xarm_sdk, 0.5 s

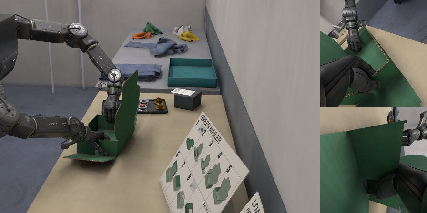R 517 -144 17, 64 -13 -76, 21 98 1, 0, tips 12 32 105, 16 42 104, 3 43 103, -10 41 102, -23 42 91. L 511 111 50, 0 0 -100, 16 99 0, 0, tips 13 -32 105, 18 -43 105, 4 -44 106, -11 -43 104, -23 -41 92. Base. Camera 677 -1642 787, 4 93 -36, 100 -3 2
right.set_servo_cartesian([516.9, -143.7, 17.2, 179.5, 40.6, 167.6])
right.set_gripper_position(0)
right.move_thumb(11.7, 31.6, 104.7)
right.move_index(15.6, 41.8, 104.4)
right.move_middle(3.3, 42.6, 103.4)
right.move_ring(-10.0, 41.4, 101.8)
right.move_little(-23.0, 41.5, 91.4)
left.set_servo_cartesian([511.5, 111.3, 49.6, 180.0, -0.2, 170.9])
left.set_gripper_position(0)
left.move_thumb(12.6, -32.3, 104.6)
left.move_index(18.2, -42.9, 104.7)
left.move_middle(3.5, -43.7, 105.5)
left.move_ring(-11.0, -43.5, 103.6)
left.move_little(-22.9, -40.8, 92.1)
base.move(0.0, 0.0, 0.0)

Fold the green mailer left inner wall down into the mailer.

right.set_servo_cartesian([517.6, -145.1, 14.6, 179.5, 41.4, 167.4])
right.move_thumb(12.8, 51.6, 96.7)
right.move_index(16.8, 32.2, 100.2)
right.move_middle(3.6, 39.4, 101.9)
right.move_ring(-9.2, 37.2, 100.1)
right.move_little(-21.7, 40.0, 90.7)
left.set_servo_cartesian([514.9, 114.3, 132.3, 184.4, 0.2, 174.3])
left.set_gripper_position(71)
left.move_thumb(12.6, -27.6, 104.8)
left.move_index(18.5, -48.5, 104.9)
left.move_middle(3.5, -50.5, 105.7)
left.move_ring(-11.1, -48.5, 102.9)
left.move_little(-22.9, -46.5, 92.1)
base.move(0.1, 0.0, 0.0)
